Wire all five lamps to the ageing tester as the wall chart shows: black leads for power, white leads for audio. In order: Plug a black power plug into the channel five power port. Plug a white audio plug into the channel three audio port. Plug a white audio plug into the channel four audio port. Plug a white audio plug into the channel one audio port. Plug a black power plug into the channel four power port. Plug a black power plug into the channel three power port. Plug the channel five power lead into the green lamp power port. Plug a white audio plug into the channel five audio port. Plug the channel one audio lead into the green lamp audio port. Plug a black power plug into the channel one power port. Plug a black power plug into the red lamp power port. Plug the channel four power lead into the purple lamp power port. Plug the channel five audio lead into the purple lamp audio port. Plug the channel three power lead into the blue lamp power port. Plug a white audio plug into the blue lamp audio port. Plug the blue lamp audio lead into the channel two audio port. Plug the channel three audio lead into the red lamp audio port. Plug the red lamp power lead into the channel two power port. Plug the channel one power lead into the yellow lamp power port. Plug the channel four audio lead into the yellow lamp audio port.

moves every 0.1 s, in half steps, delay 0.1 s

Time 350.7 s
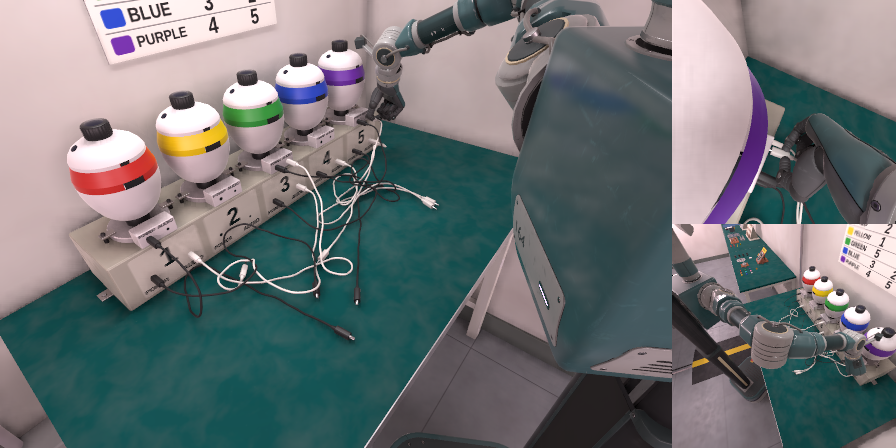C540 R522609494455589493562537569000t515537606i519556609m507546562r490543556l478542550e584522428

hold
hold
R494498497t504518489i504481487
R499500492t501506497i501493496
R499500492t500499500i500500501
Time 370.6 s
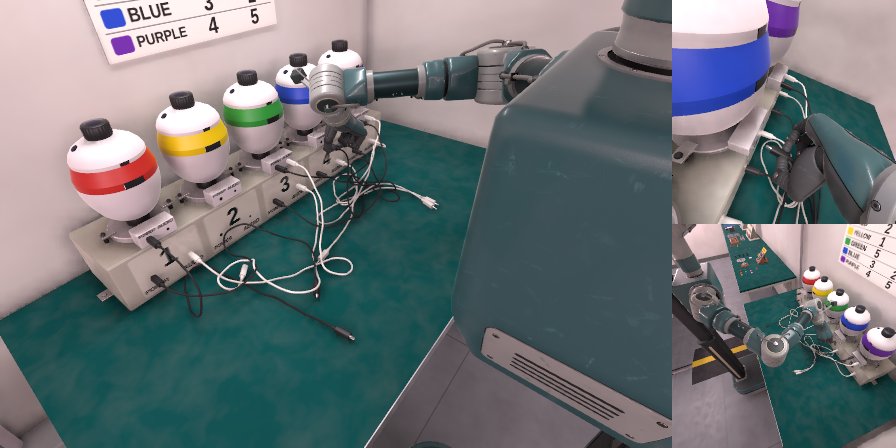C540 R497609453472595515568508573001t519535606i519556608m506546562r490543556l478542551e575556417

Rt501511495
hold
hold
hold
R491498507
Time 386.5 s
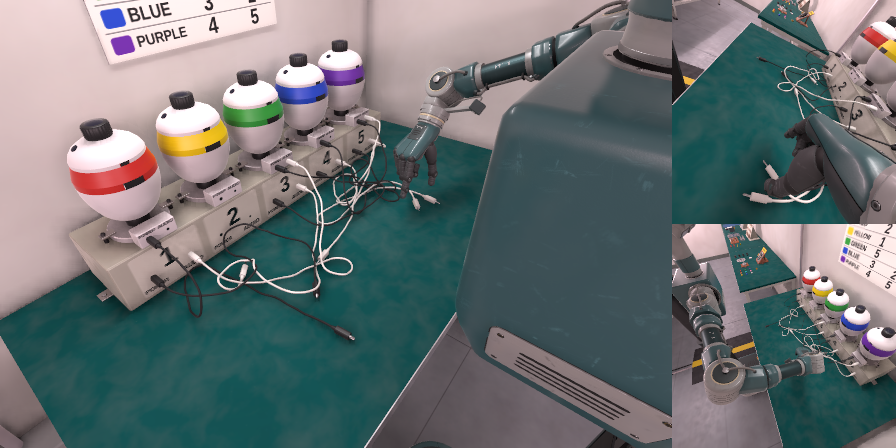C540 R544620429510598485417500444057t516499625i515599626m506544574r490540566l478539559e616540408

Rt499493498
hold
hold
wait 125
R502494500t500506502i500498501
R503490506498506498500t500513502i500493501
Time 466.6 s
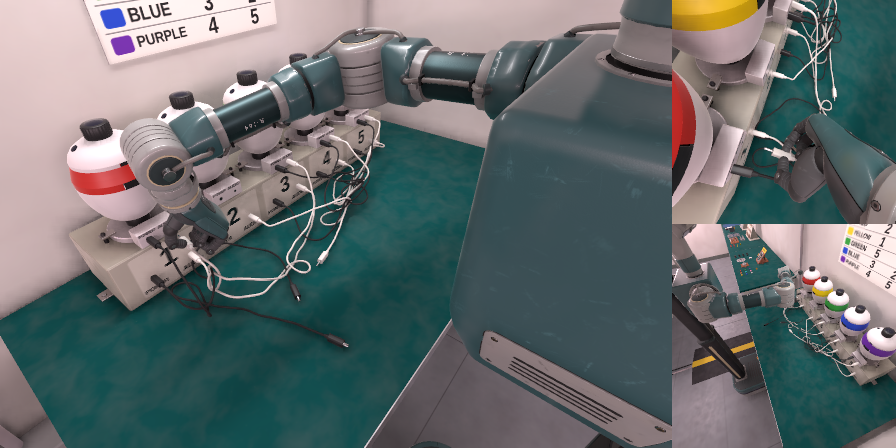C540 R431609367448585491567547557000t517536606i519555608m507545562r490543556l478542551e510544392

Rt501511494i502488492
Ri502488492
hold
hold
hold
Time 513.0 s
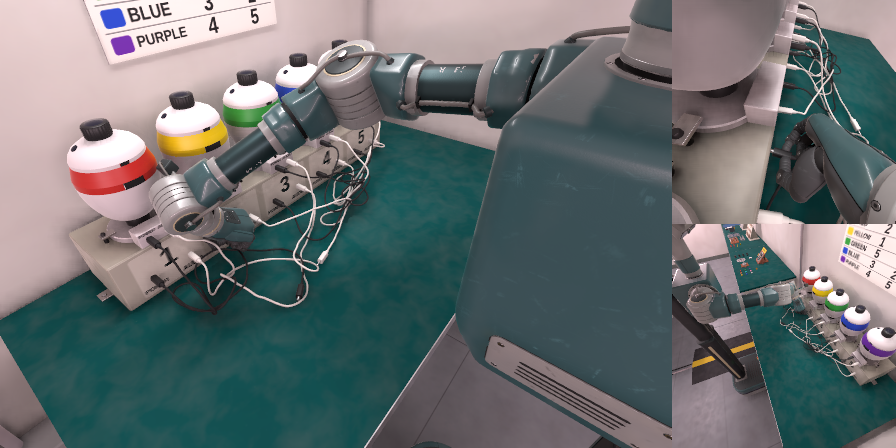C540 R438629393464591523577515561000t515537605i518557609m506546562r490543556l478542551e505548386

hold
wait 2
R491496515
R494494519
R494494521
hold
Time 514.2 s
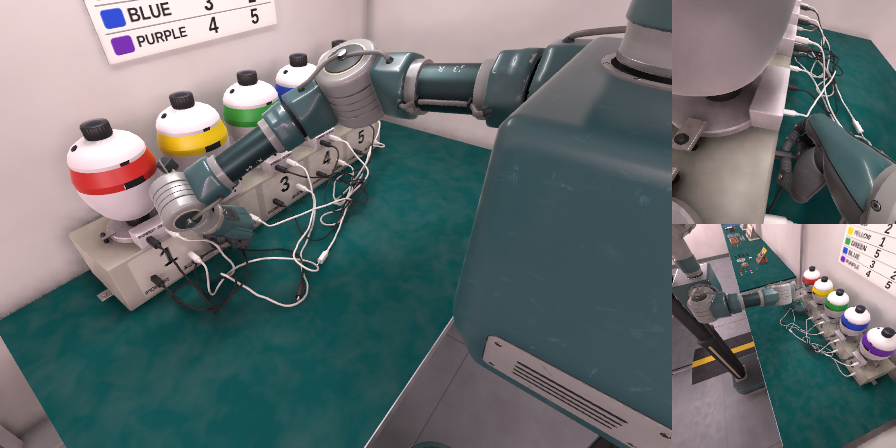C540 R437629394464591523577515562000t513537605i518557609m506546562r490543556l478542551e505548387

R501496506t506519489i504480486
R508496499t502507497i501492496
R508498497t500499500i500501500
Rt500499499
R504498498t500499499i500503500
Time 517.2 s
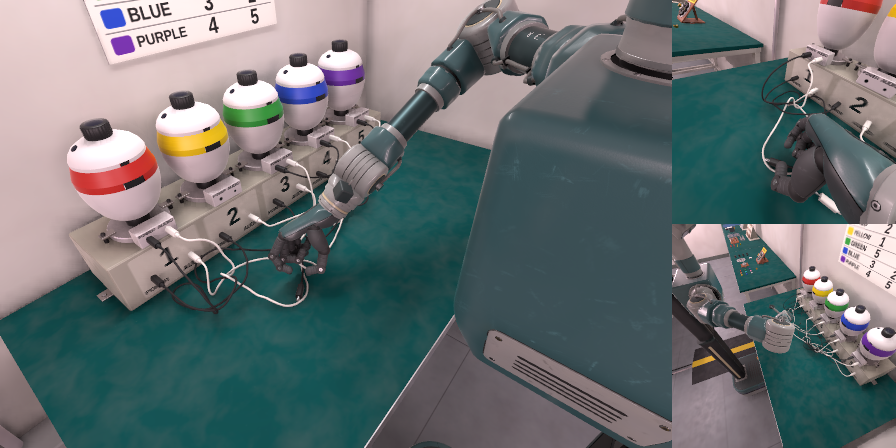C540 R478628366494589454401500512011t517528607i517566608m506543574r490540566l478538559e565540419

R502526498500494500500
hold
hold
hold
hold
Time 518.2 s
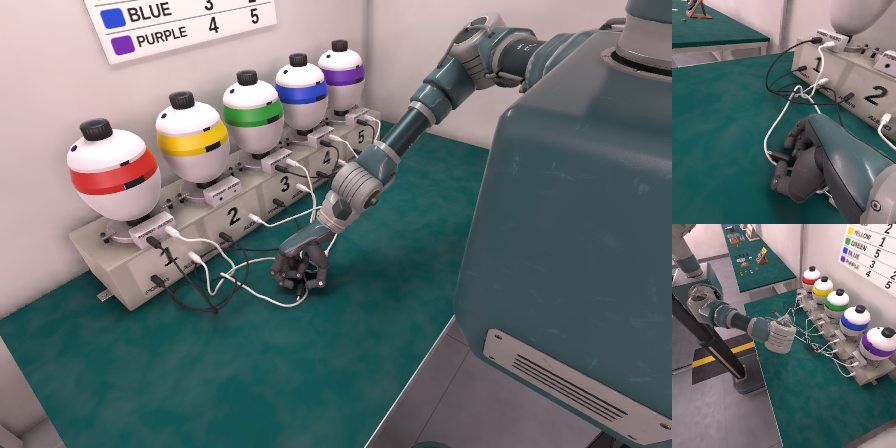C540 R477636365496588453400500510009t517529606i518564607m506543574r490540566l479539559e563546419

R482502500t501500500i500500501m500500501r500500501l500500501
R478500500t500499501
R480502500
R490500499
R502498498
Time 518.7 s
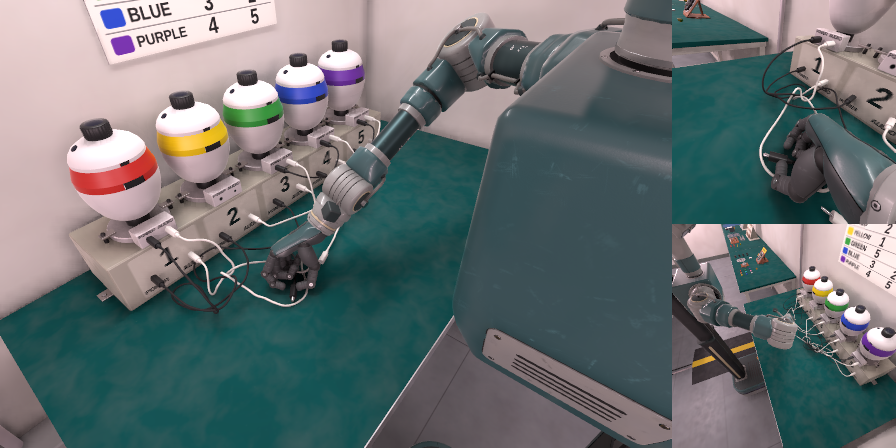C540 R473637366495588453401500510009t517529607i518565608m506543575r490540567l479539560e558546418

hold
hold
hold
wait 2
R502500496500496500500
R503500494500488500500
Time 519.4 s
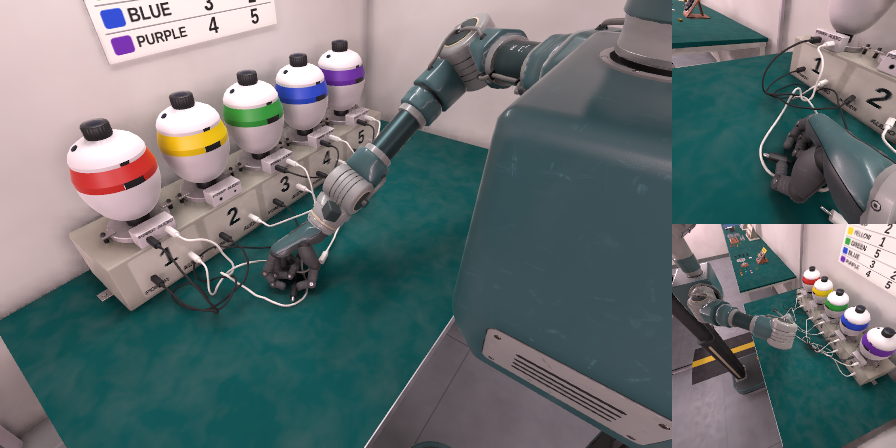C540 R473636366495588453401500510009t517529607i518565608m506543575r490540567l479539560e559546418

R503502494502486500500
R504506496
R504510498
R502512498
R500512498
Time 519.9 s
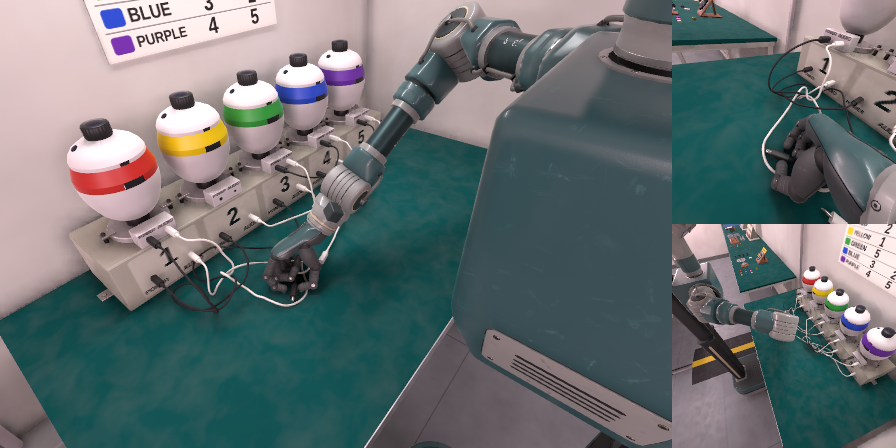C540 R474637365499588453400500503009t517529607i518564608m506543575r490540567l479539560e554542418

R500500498
hold
hold
R502500496
Rt500501499i500500499
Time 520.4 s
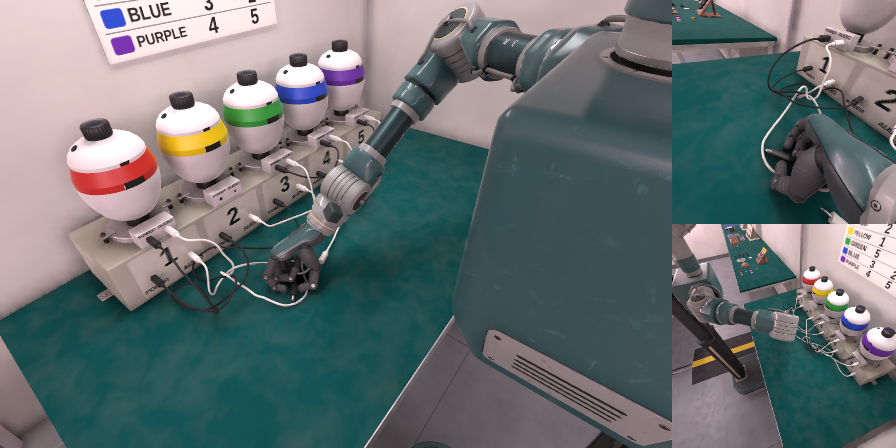C540 R474638365499588453400500503010t518529607i518564608m506543575r490540567l479539560e554542417

Rt499501499
Rt500503500i500497500
Rt500505500i500495500
R500500498
Ri501495500
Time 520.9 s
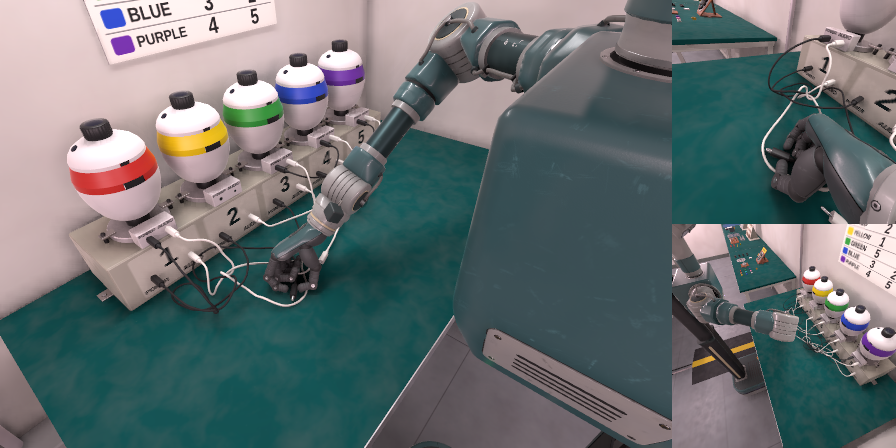C540 R474638365499588453400500503006t518531606i518562608m506543575r490540567l479539560e554542417

Ri501495500
Rt500502500i501495500
Rt500501499i500498499m500500499r500500499
Rt500506497i501494497m500500497r500500497l500500498
Rt501511494i502490494l501500497
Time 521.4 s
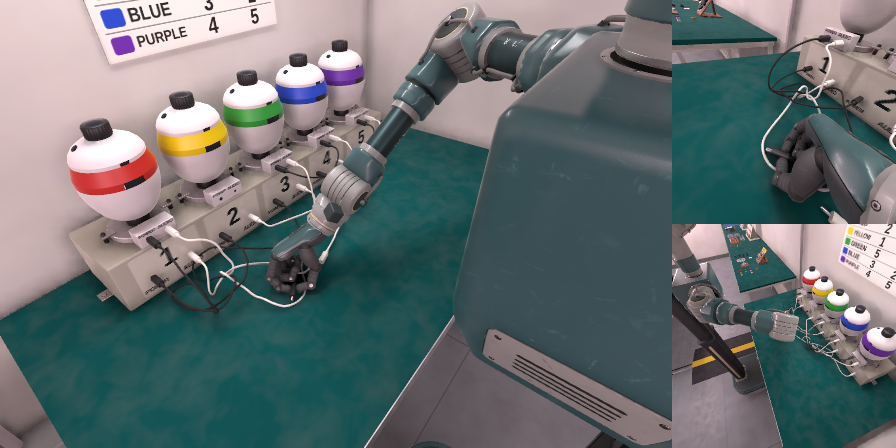C540 R474638365499588453400500503002t518533607i519557608m506543574r490540566l479539560e554542417

Rt501512494i502489493m500500497r500500497
R500498496t501512494i502489493m500500497r500500497l501501497
R500486496m500500497r500500497
R502472498m500500497r500500497l500500498
R502450498m500500497r500500497l500500498
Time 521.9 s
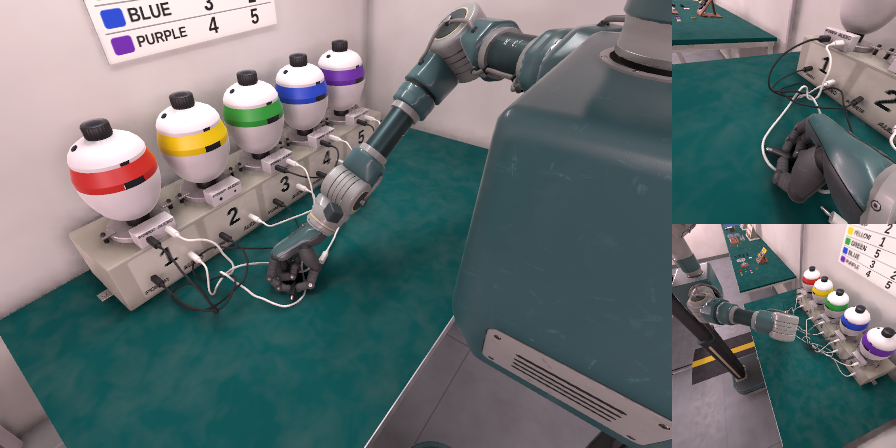C540 R474637365499588453400500503000t518534606i519556608m506543569r490540562l479540556e554542418

R502436496
R500450496m500500497r500501497l500501498
R500478496
hold
R500500498m500501498r500501499l500501498
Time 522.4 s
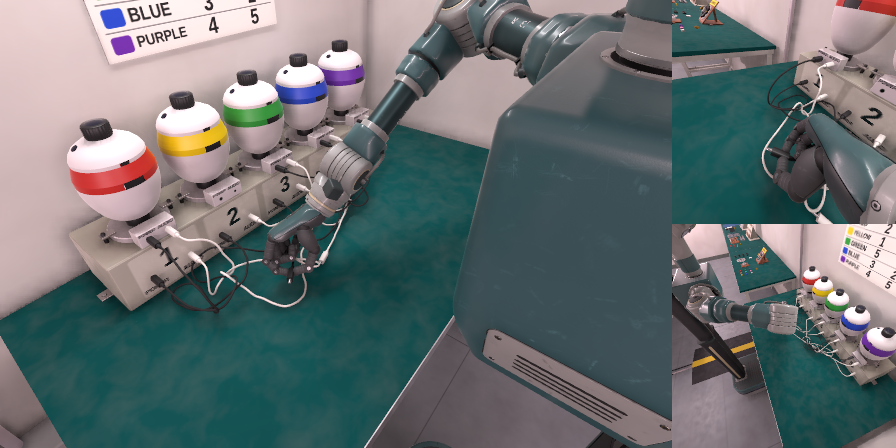C540 R474626365498589454400500503000t518535606i519556608m507543565r490541558l479541553e554531418

R502500498
hold
R498488500t502517491i504484490m500501500r499501500
R489466507500502500500t503523485i505478484
R474450519500514500500t503524484i505478483r500501499
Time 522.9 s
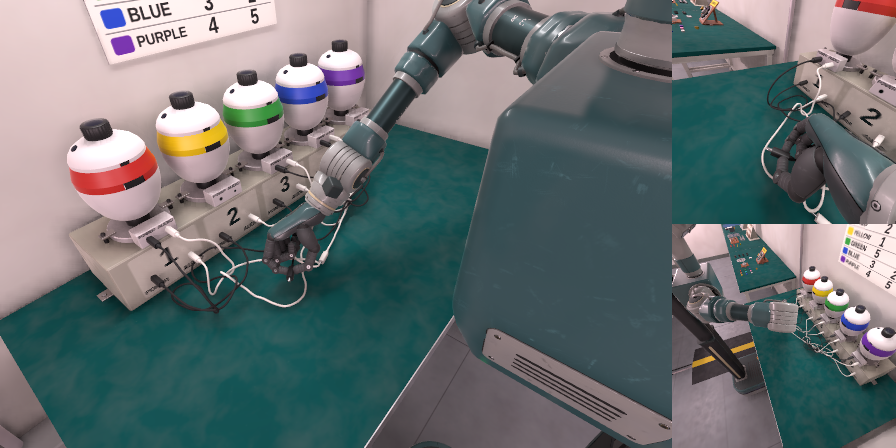C540 R474625366499588453400500503000t518535606i519556608m507545563r490542557l478542551e554530417

R459454530502536498500i506477482r500501499
R452468541502558496500e558578517
R450478549502570496500m500500499
R450480547502576496500
R450482543502580496500
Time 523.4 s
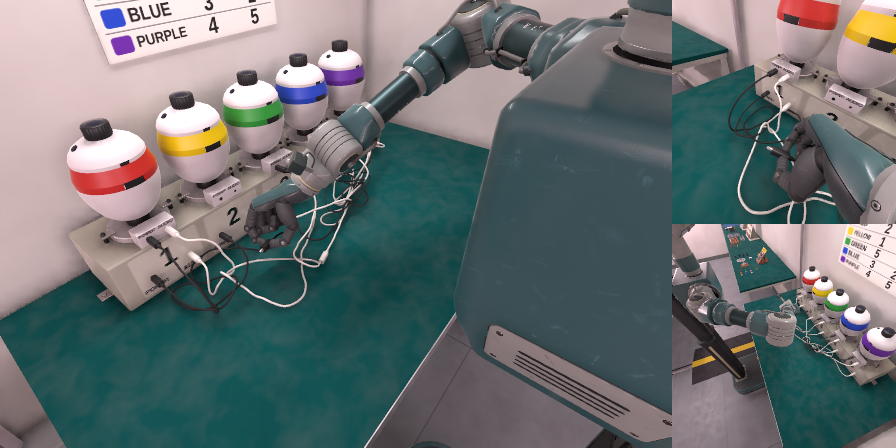C540 R463616376483589458409503542000t518535606i519556608m507545563r490543556l478542551e561537419

R451484539502580496500e461540492
R455486536502580496500e441524487
R457486534502580496500e426512483
R457484532502580496500
R461480530500578496500
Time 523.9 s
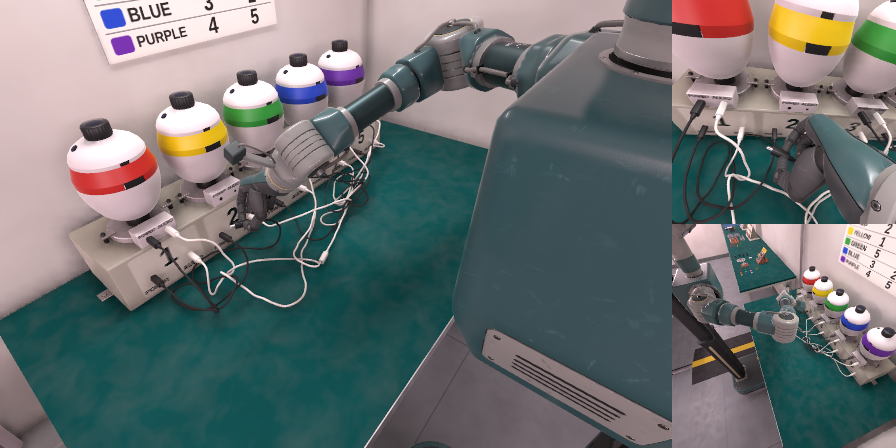C540 R451612387463590476456506590000t518535606i519556608m507545562r490543556l478542551e551546416

R470476525500578496500
R493476509498580496500
R522482482498580496500
R543490466498578496500e441506467
R545496464498574498500e445490469
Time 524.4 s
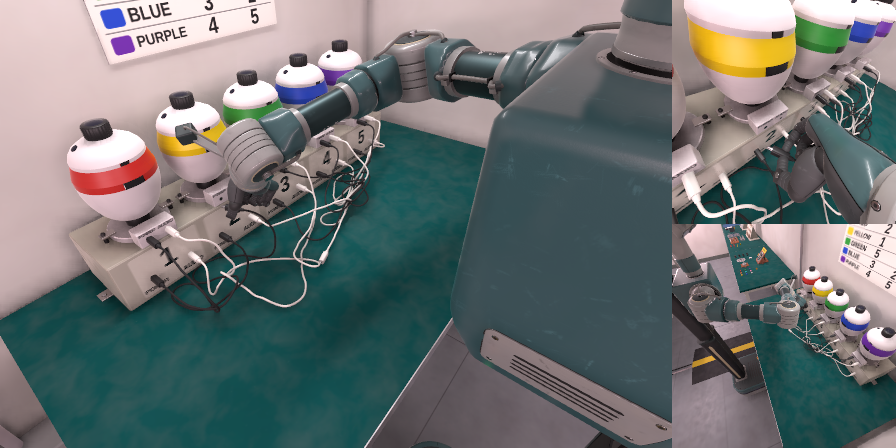C540 R449607390458591501522509597000t518535606i519556608m507545562r490543556l478542551e533548409

R524502480498568498500e443472467
R490506505498558498500e443462465
R466510523498542498500e446466465
R460506528500526498500e461476471
R474504521500512500500e476488482
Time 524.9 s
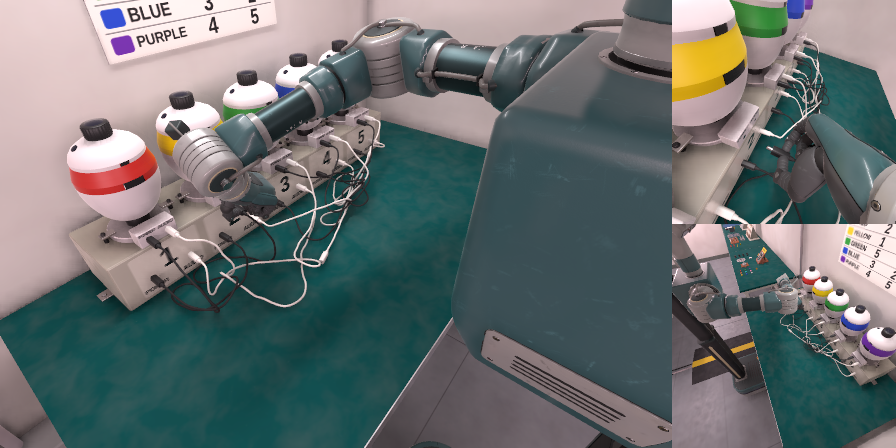C540 R448609391464591519566511574000t518535606i519556608m507545562r490543556l478542551e518542400

R489500507500504500500
hold
hold
hold
R500500498
hold
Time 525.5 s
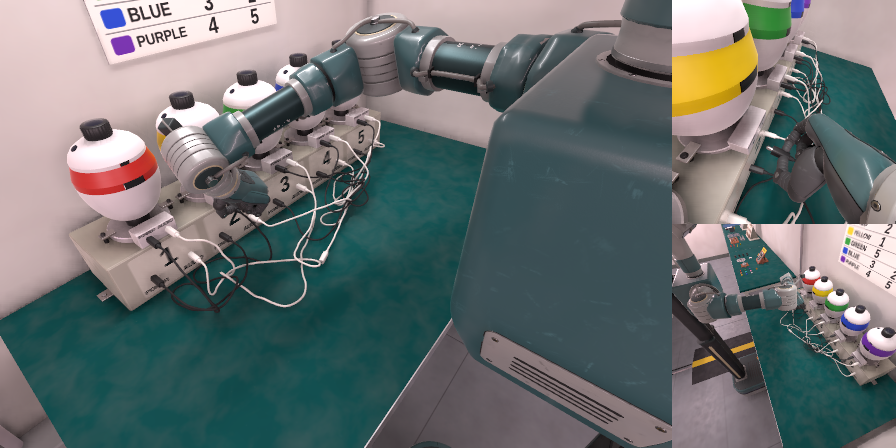C540 R447609392465592519568511573000t518535606i519556608m507545562r490543556l478542551e517541399

R496500504498500498500
R485498513491496491500
R478498518489494489500
R481496516
R489498509
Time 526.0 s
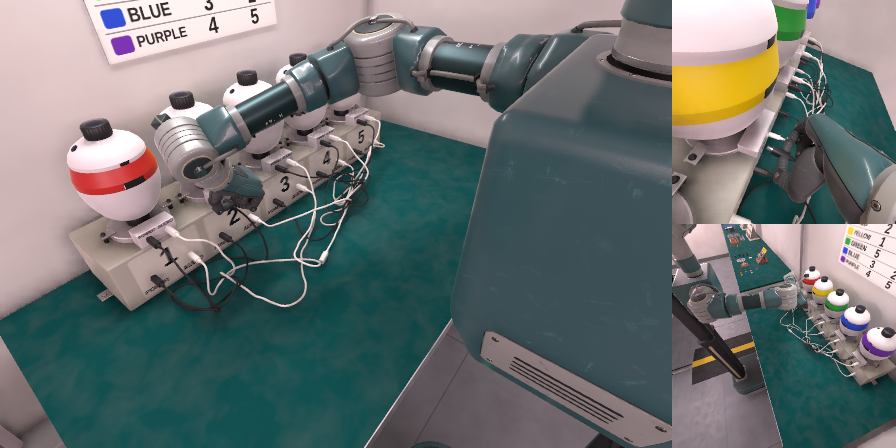C540 R444609395469594513567511574000t518535606i519556608m507545562r490543556l478542551e516541398

R493498507
R492500505
hold
hold
hold
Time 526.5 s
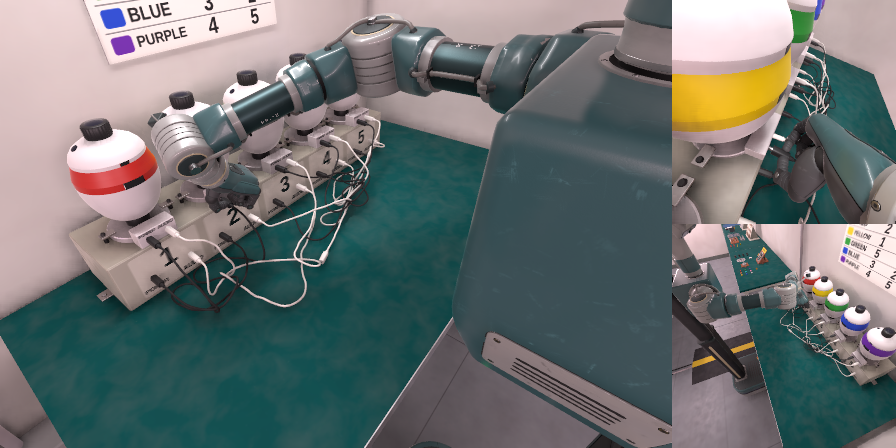C540 R443609397469594513566511574000t518536606i518556608m507545562r490543556l478542551e515541398

R494498503
R491498507
R487498509
R487498509
R487498509
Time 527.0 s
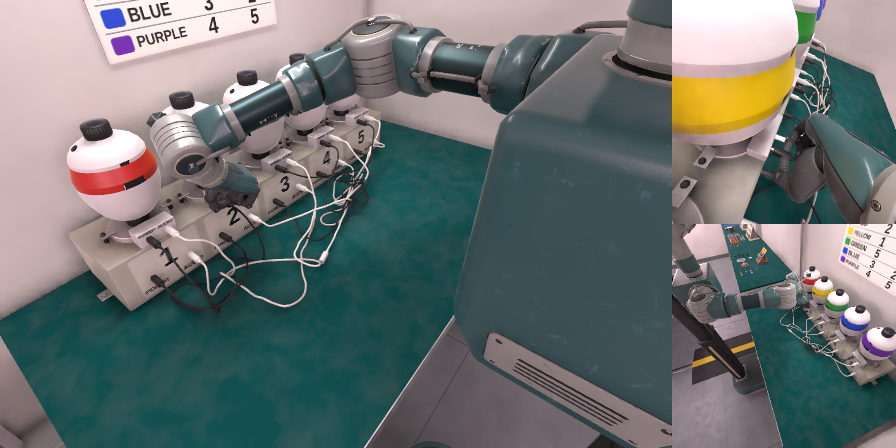C540 R442609397469594513566511574000t517536606i518556608m507545562r490543556l478542551e514541397

R487498509
hold
hold
R490498505
hold
R489498507
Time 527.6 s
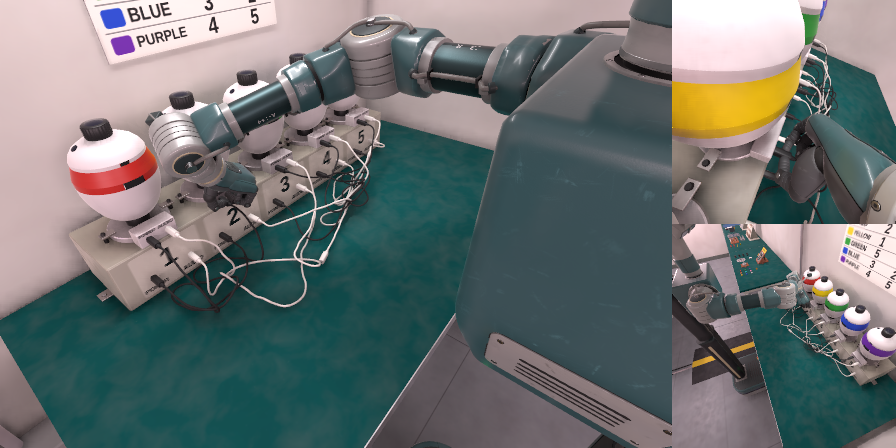C540 R441609398469594513567511574000t516536605i518557608m507545562r490543556l478542551e514541397

hold
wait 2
R498498500t504519488i505480486
R507498493t502508496i502491496
R507498493t500499500i500500501
Ri500501500
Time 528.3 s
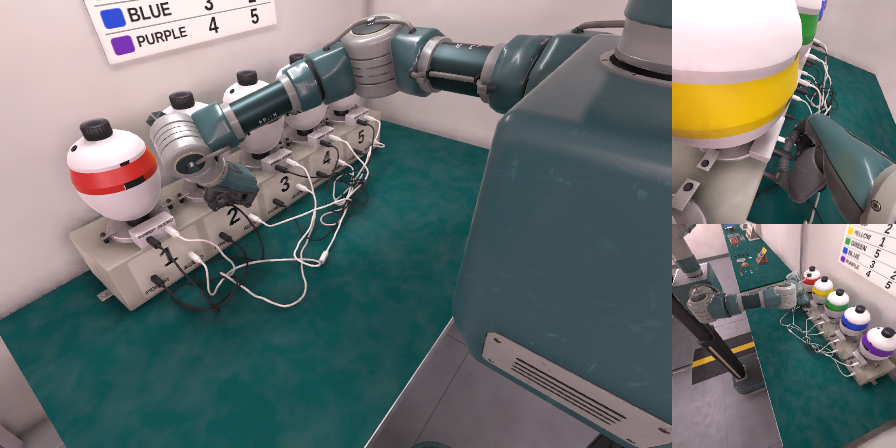C540 R442609398469594513566512574000t517535606i519556609m507545562r490543556l478542551e514541397

Rt499498500i499502500
R503494494t499500499i500499499
R513474489t500498499i500501499
R526452481502496500500t500493501i499508499m500499504r500499502l500499501
R545444468502476500500t501494501i499509499m500499506r500499504l501498505
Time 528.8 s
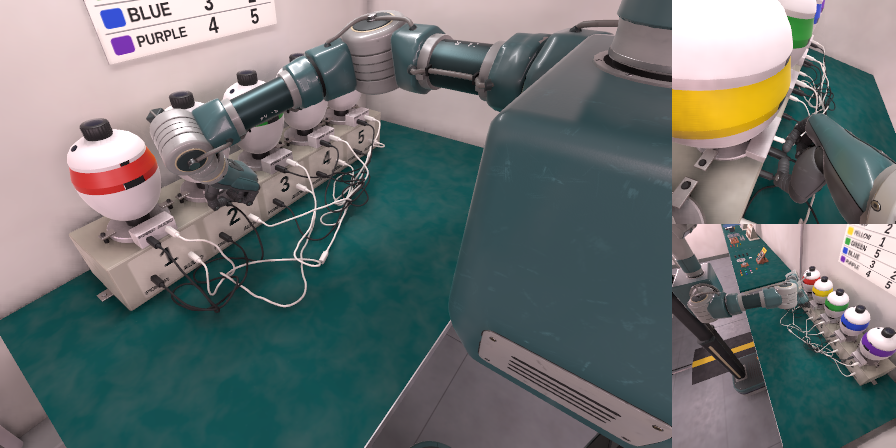C540 R443606397469594513566511574004t516533605i518559608m507545562r490543556l478542551e515540398

R558452458504454500500t501497501i499505500m500500506r500499504l500499504
R564468456506436501500m500500506r500498506l501499506
R562480458506428503500i500499500m500500505
R559492462504424504500m500499504r500499505l501499504
R557496469504422504500r500500502l500500502
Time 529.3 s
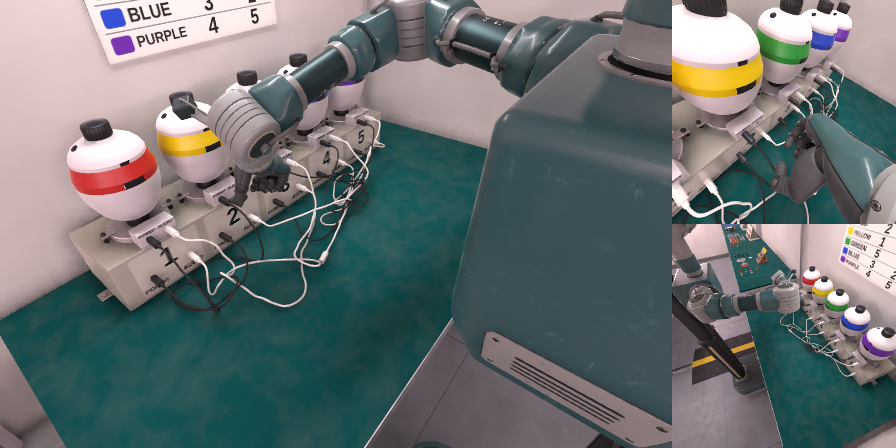C540 R457597387463593502526508596011t517528606i517566608m507544572r490540564l479539558e529531408

R556500471503422506500m500500502r500500502
R556500473503422506500
R556502473501422508500
R554504475501422508500e631500524
R556506475499422508500e634502514
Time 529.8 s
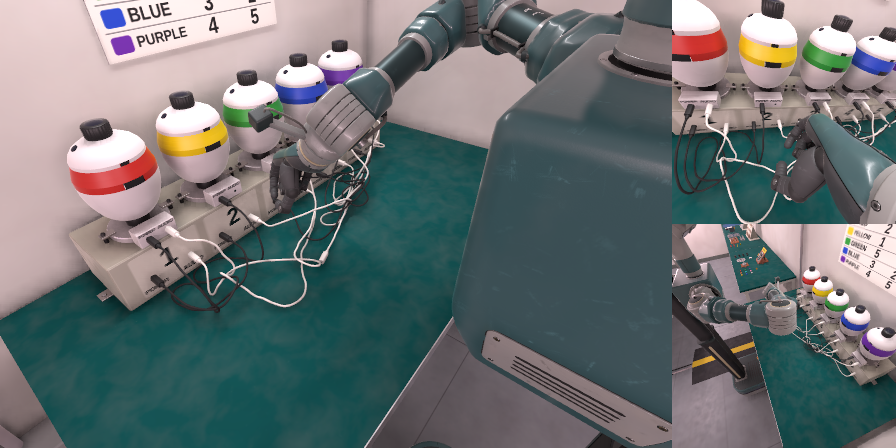C540 R472597380466591477453504588011t517528606i517566608m507544574r490540566l479539559e562529419

R556508475499422508500e629500504
R560514476497424508500e626516494
R563524484497426506500e619524489
R559546505495436507500e599532485
R547570530495450507500
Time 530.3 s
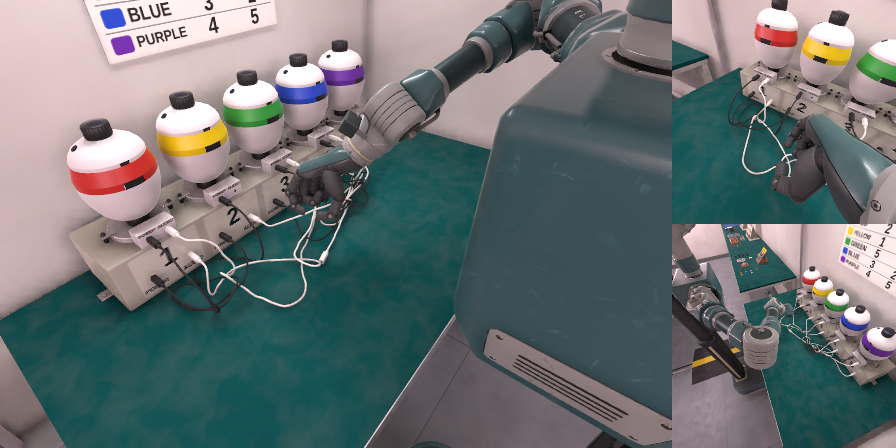C540 R487601375480590460412501547011t517528606i517566608m507544574r490540566l479539559e586531418

R519592554496472504500e520532498
R494602569e488540503
R487604553e472554505
R493592529e474544504
R499570508
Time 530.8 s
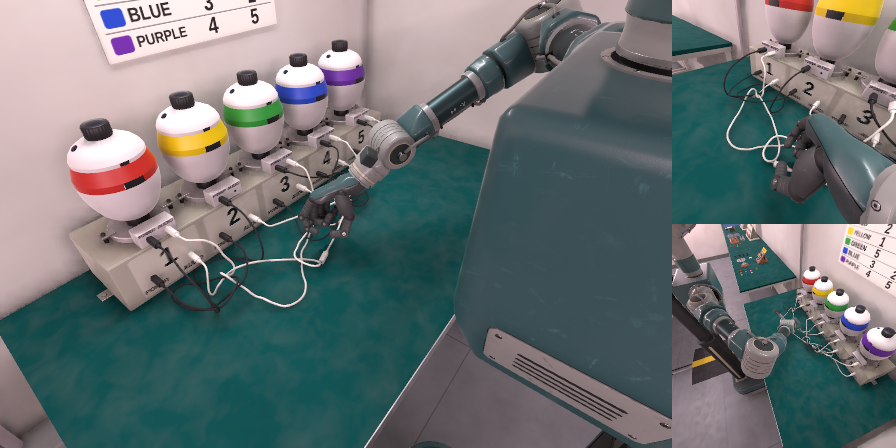C540 R489624387486588455405500531011t517528606i517566608m507544574r490540566l479539559e590540418

R500550500
R500526498
hold
hold
hold
R500500496
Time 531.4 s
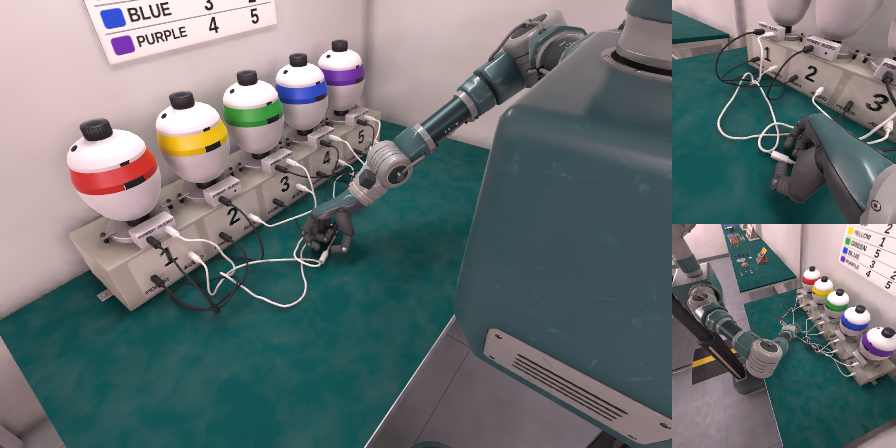C540 R489633388485588455405500531011t517528606i517566608m507544574r490540566l479539559e587546418

R498504496500502500500
R496510496502506500500
R496518498502508500500
R500524498
R500522498t500505500i501495500
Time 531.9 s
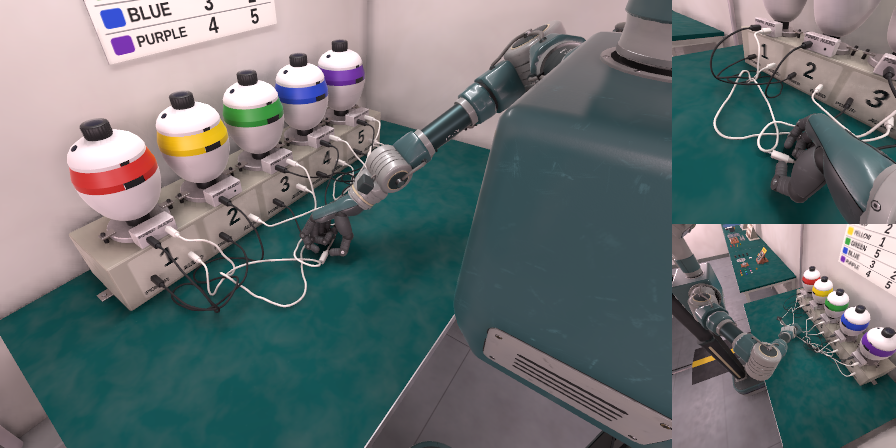C540 R489635388484588456406500535011t517528606i517566608m507544574r490540566l479539559e588550417

R500516496
R500508496i500495500
Ri500495500
Ri501495500
Rt500502500i501495500
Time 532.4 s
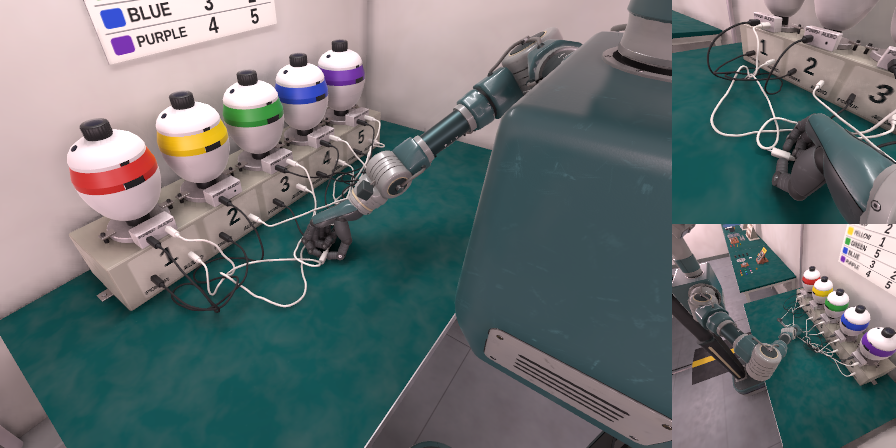C540 R488638388483588456406500535003t518533606i518559608m507544574r490540566l479539559e588552417

Rt500503500i501495500
Rt500501499i500498499
R504500502t500505497i501495496m500500497r500500498l500500498
R507496509t501509495i502491494r500500497
R510490521500502500500t501510495i502490494m500500497r500500497l501500497
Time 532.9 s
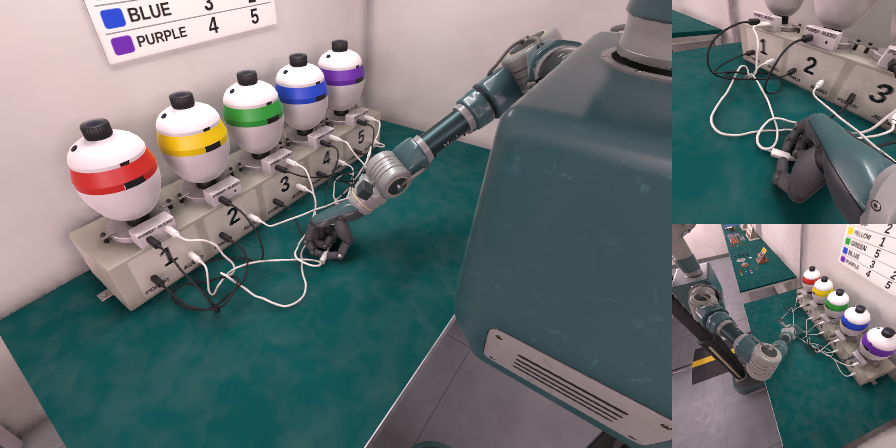C540 R489638389484588456406500535000t518534605i519556607m507544573r490540565l478539558e588552417

R512490525t500507497i500492496m500500497r500500497
R510490523t500504499i499495498m500500497r500500497l501501498
R505486512i499495498m500500497r500500497l501501498
R500470500m500500497r500500497l500500498
R499448494m500500497l500500498
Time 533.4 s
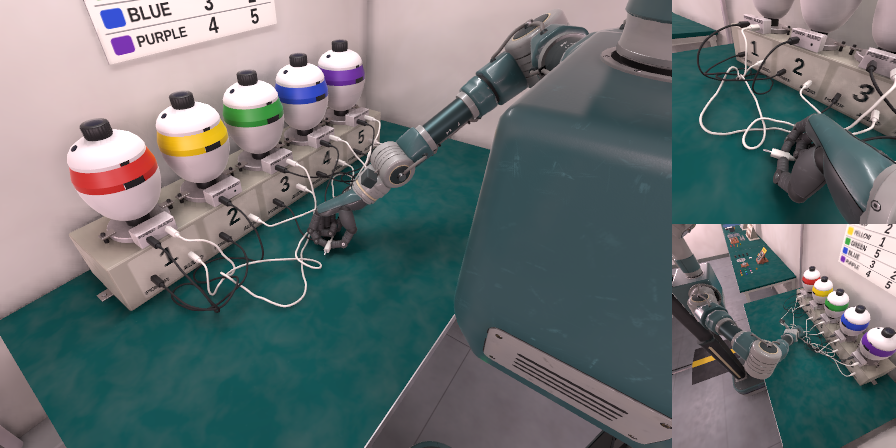C540 R491635394483588456407500536000t518535606i519556608m507544568r490540560l479540555e588546418

R501444494m500500497r500501497l500500498e518470498
R501466494
Rm500501497l500501498
hold
R498500496r499501499
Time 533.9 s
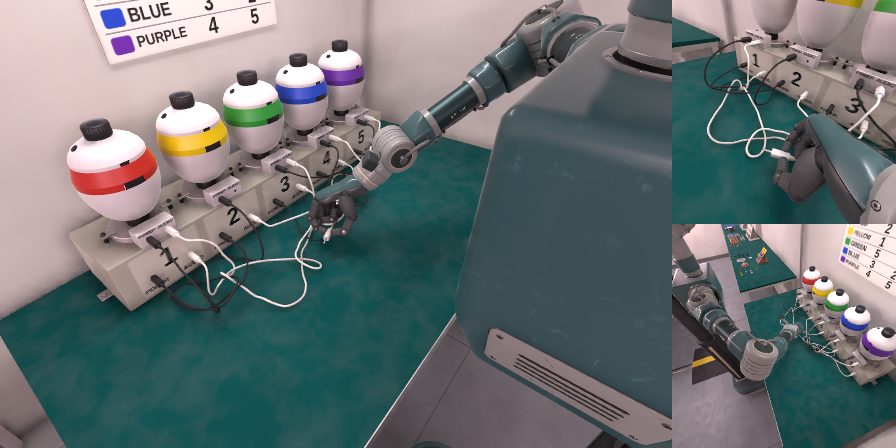C540 R491627394483588456407500536000t518535606i519556608m507544564r490541557l479541552e591541417

hold
hold
R499498494r500502499l500501499
hold
R499500494
hold
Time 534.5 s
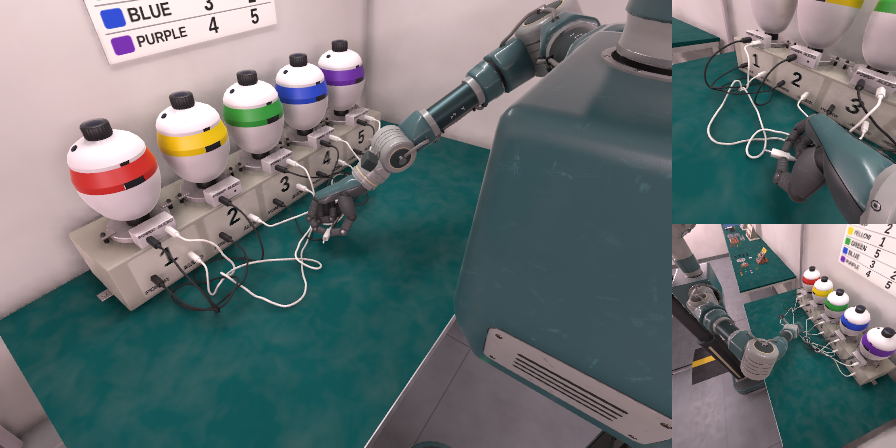C540 R491627394483588456407500536001t518535606i519556608m507545563r490543556l478542550e591541417

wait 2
R491472495t501508496i502492495r500500501l500500501
R483448492500502498500t501511494i502489493
R473444488500516496500t501512494i502488493
R469462487497532492500t501511494i500489493r500500499
R465472489497544488500
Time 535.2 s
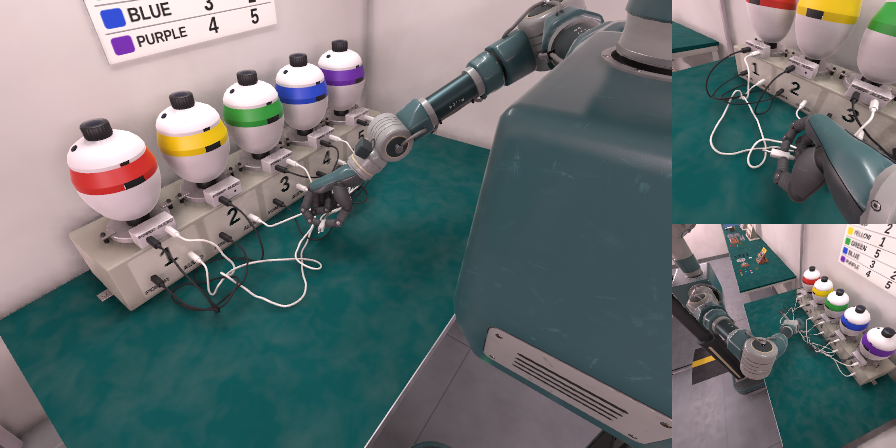C540 R488619393483588457408501539000t518535606i521556608m507545563r490543557l478542551e591539417

R459474492495558486500t502513493i501487491
R457474492493570487500t502516491i498485490
R459476490489578487500t503518489i499483488
R461478490487578487500t504520488i503481486
R463480489485578489500t504522486i504479484
